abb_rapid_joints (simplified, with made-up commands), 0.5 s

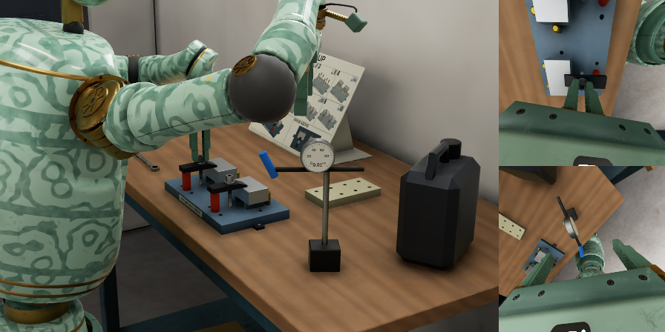R joints 148 67 -100 112 -120 148 -152, 397 -333 333, -1 0 -100, -61 -79 0, 110. L joints 82 29 -69 123 131 -138 -141, 409 96 95, 0 0 -100, -98 20 0, 13. Torso joints 224. Base. Camera -329 -1454 716, 45 82 -35, 87 -49 -1
T_ROB_R: MoveAbsJ [148.5,67.0,-99.5,112.4,-119.6,147.5,-152.3], v10, fine, tool0;
T_ROB_R: g_MoveTo 110.0;
T_ROB_L: MoveAbsJ [81.5,29.4,-69.3,122.9,131.1,-137.9,-141.0], v10, fine, tool0;
T_ROB_L: g_MoveTo 13.1;
Set_torso [223.9];
Set_base [0.0,0.0,0.0];

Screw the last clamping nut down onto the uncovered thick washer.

T_ROB_R: MoveAbsJ [148.4,67.0,-99.5,112.4,-119.6,147.5,-152.2], v10, fine, tool0;
T_ROB_L: MoveAbsJ [81.5,29.2,-69.2,122.9,131.3,-138.1,-141.9], v10, fine, tool0;
T_ROB_L: g_MoveTo 28.1;
Set_base [-0.1,-0.1,0.0];
